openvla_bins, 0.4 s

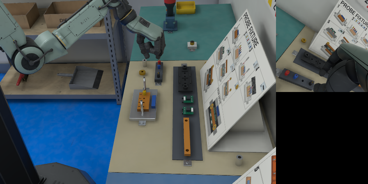R 55 -140 1232, 10 79 61, 96 9 -27, 10, tips 20 36 148, 21 77 150, 8 51 88, -14 49 80. Camera 771, -8 -78 -62

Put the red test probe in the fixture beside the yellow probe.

149 113 185 130 126 131 21 128 128 128 128 128 128 127 129 129 128 128 128
